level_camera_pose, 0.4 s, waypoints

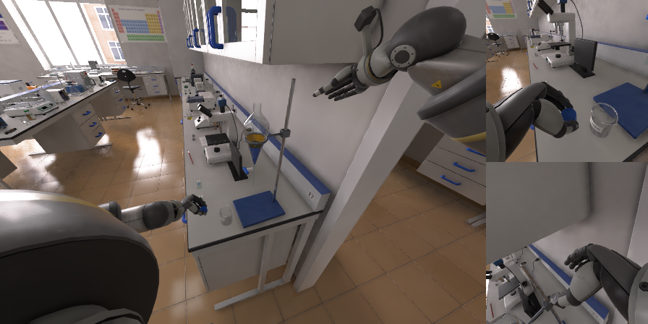R 210 93 454, -58 62 53, 67 0 74, 56, tips 13 5 104, 18 73 105, 4 74 105, -10 74 103, -23 75 92. L -150 504 399, 59 79 15, 23 2 -97, 20, tips 13 -23 104, 18 -55 106, 3 -57 106, -10 -50 102, -23 -51 92. Camera 607, 0 58 82, 100 0 0
R552523363442562553567500574056t500500500i500500500m500500500r500500500l500500500 L463626350559579515523502403020t500500500i500500500m500500500r500500500l500500500

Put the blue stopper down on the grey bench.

R552523364442562553567500574081t500485499i500514500m500515500r500515500l499512494 L461641349558579517526502403005t502478492i499513496m501509497r500499500
